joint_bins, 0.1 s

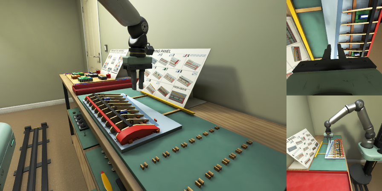R joints -1 28 7 95 -4 57 100, 568 61 110, 0 0 -100, -100 1 0, 21. Torso joints 489. Camera 265 -420 250, 54 78 -30, 82 -57 1

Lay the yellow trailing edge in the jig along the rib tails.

127 142 127 104 128 138 126 49 128
